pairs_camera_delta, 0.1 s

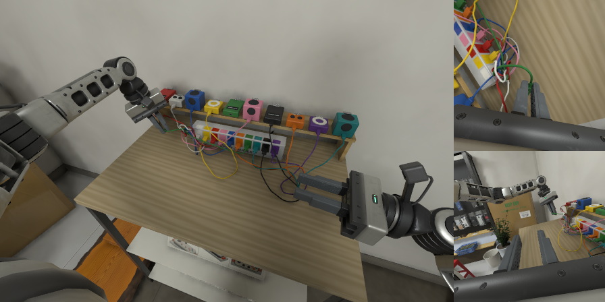R 141 66 368, -91 -28 30, 41 -61 67, 29. L -210 -76 664, 33 64 69, -85 51 -7, 7. Base. Head 25 42. Camera 505, 0 -74 -67

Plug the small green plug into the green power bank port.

R: position x=+0 y=+0 z=+0 | L: position x=+4 y=-15 z=-7 rotation rx=+2.5 ry=+11.0 rz=+14.0 grip=-7 | base forward=+0 left=+0 turn_left=+0.0
